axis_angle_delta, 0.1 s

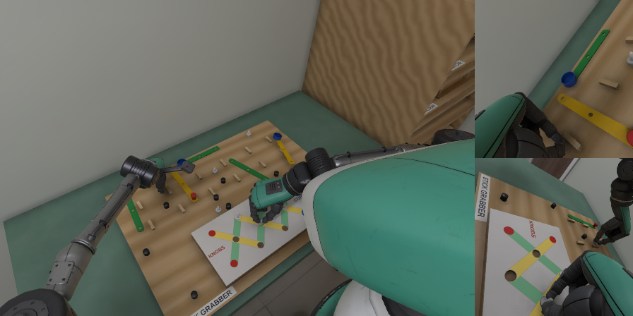R 387 -76 846, 3 4 -100, 58 81 5, 0, tips 16 38 124, 16 56 126, 7 45 63, -10 43 56, -22 42 51. L 642 84 830, 0 0 -100, -91 42 -1, 0, tips 14 -39 124, 16 -54 126, 7 -43 68, -10 -40 60, -21 -40 55. Base. Camera 109 220 1502, 54 -41 -73, -59 -81 2

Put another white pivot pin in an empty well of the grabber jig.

right position: 0.0 0.0 -0.1; rotation: -0.78 0.58 -0.24 0.1; thumb: 0.0 -0.2 0.0; index: 0.0 0.2 0.0; middle: 0.0 0.0 0.0; ring: 0.0 -0.1 0.0; little: 0.0 0.0 0.0
left position: -0.1 -0.1 1.1; thumb: 0.1 -1.1 -0.4; index: 0.2 1.1 -0.5; middle: 0.0 0.0 -0.2; ring: 0.0 -0.1 -0.2; little: 0.0 0.0 -0.1
base: 0.0 0.0 0.0
